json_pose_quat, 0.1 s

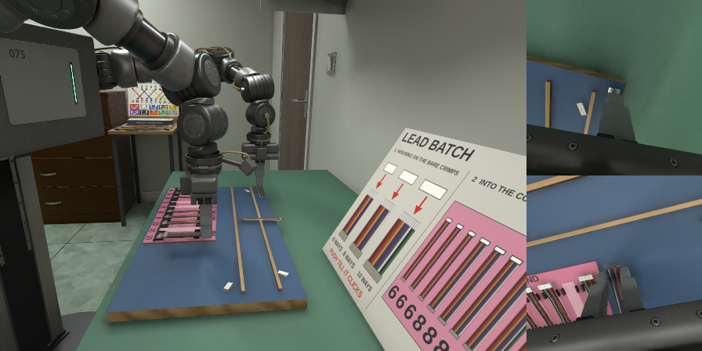R 545 -102 62, 0 0 -100, 31 -95 0, 17. L 577 290 45, 2 -3 -100, 95 32 1, 0. Camera 750 -638 339, -16 95 -28, 98 18 2
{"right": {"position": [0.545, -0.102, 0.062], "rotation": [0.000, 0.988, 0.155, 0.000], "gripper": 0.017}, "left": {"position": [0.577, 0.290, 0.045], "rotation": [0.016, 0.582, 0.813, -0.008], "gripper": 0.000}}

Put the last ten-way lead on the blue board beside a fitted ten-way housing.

{"right": {"position": [0.545, -0.102, 0.046], "rotation": [0.001, 0.988, 0.155, -0.010], "gripper": 0.000}, "left": {"position": [0.579, 0.281, 0.057], "rotation": [0.004, 0.582, 0.813, -0.001], "gripper": 0.019}}
